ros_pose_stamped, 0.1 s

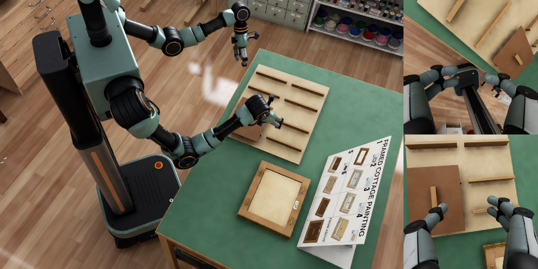R 598 -218 914, 43 23 -87, 62 -78 10, 73, tips 0 -52 146, 12 38 147, -12 39 147. L 621 110 926, -6 -33 -94, -16 -93 33, 41, tips 0 30 129, 12 -29 131, -12 -29 131. Base. Camera 52 -947 2153, 18 52 -84, 94 -35 -2
right_pose: {position: {x: 0.5982, y: -0.2176, z: 0.9137}, orientation: {x: -0.909, y: -0.333, z: -0.249, w: 0.034}}
right_gripper: {position: 0.0731}
right_thumb: {thumb_x: 0.0000, thumb_y: -0.0518, thumb_z: 0.1461}
right_index: {index_x: 0.0115, index_y: 0.0380, index_z: 0.1467}
right_middle: {middle_x: -0.0115, middle_y: 0.0388, middle_z: 0.1468}
left_pose: {position: {x: 0.6212, y: 0.1097, z: 0.9264}, orientation: {x: 0.982, y: -0.084, z: -0.014, w: 0.169}}
left_gripper: {position: 0.0410}
left_thumb: {thumb_x: 0.0000, thumb_y: 0.0296, thumb_z: 0.1291}
left_index: {index_x: 0.0115, index_y: -0.0285, index_z: 0.1308}
left_middle: {middle_x: -0.0115, middle_y: -0.0286, middle_z: 0.1307}
base: {forward: 0.0000, left: 0.0000, turn_left: 0.000}

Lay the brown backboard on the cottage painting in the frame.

right_pose: {position: {x: 0.6153, y: -0.1743, z: 0.9138}, orientation: {x: -0.907, y: -0.327, z: -0.264, w: 0.036}}
right_gripper: {position: 0.0531}
right_thumb: {thumb_x: 0.0000, thumb_y: -0.0418, thumb_z: 0.1461}
right_index: {index_x: 0.0115, index_y: 0.0260, index_z: 0.1467}
right_middle: {middle_x: -0.0115, middle_y: 0.0268, middle_z: 0.1468}
left_pose: {position: {x: 0.6212, y: 0.1099, z: 0.9264}, orientation: {x: 0.982, y: -0.084, z: -0.014, w: 0.170}}
left_gripper: {position: 0.0412}
left_thumb: {thumb_x: 0.0000, thumb_y: 0.0294, thumb_z: 0.1288}
left_index: {index_x: 0.0115, index_y: -0.0288, index_z: 0.1309}
left_middle: {middle_x: -0.0115, middle_y: -0.0283, middle_z: 0.1308}
base: {forward: 0.0002, left: 0.0001, turn_left: 0.000}
